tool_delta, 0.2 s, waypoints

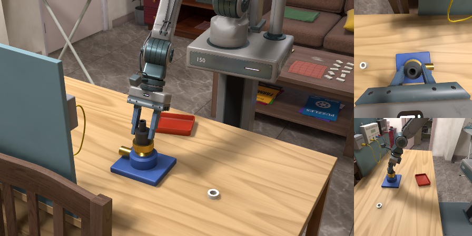R -85 667 1074, -18 91 -37, -90 0 43, 43. Base. Camera 787, 1 50 87, 100 -1 0

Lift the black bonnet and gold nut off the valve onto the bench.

R505500489500500500494 B500500500
